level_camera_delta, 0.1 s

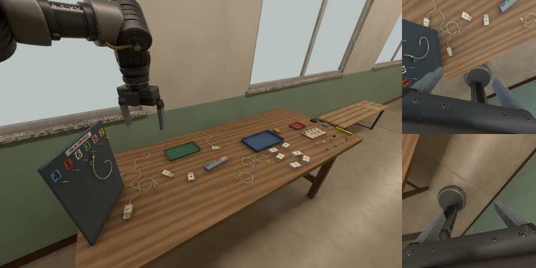R 468 201 71, 0 100 0, 97 0 -23, 110. L -182 247 471, 0 100 0, 97 0 -23, 110. Base. Camera 718, 0 52 85, 100 0 0

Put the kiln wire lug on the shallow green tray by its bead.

R500501502500500500500 L501501502500500500500 B558500499
